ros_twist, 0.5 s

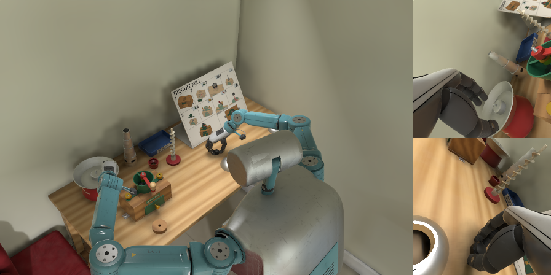R 627 -318 17, 0 0 -100, 63 77 0, 23, tips 15 25 125, 21 62 126, 4 64 125. L 680 239 203, 44 0 -90, -74 57 -36, 40, tips 15 -19 124, 21 -74 125, 4 -74 125. Base. Camera -279 704 1290, 52 -55 -66, -71 -70 2

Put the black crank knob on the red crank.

right_twist: {linear: {x: 0.000, y: 0.000, z: 0.016}, angular: {x: 0.00, y: 0.00, z: 0.00}}
right_gripper: {position: 0.006}
right_thumb: {thumb_x: 0.000, thumb_y: 0.012, thumb_z: -0.003}
right_index: {index_x: 0.000, index_y: -0.007, index_z: -0.003}
right_middle: {middle_x: 0.000, middle_y: -0.004, middle_z: 0.000}
left_twist: {linear: {x: 0.000, y: 0.000, z: 0.000}, angular: {x: 0.00, y: 0.00, z: 0.00}}
left_gripper: {position: 0.040}
left_thumb: {thumb_x: 0.000, thumb_y: 0.000, thumb_z: 0.000}
left_index: {index_x: 0.000, index_y: 0.000, index_z: 0.000}
left_middle: {middle_x: 0.000, middle_y: 0.000, middle_z: 0.000}
cmd_vel: {linear: {x: 0.000, y: 0.000}, angular: {z: 0.000}}
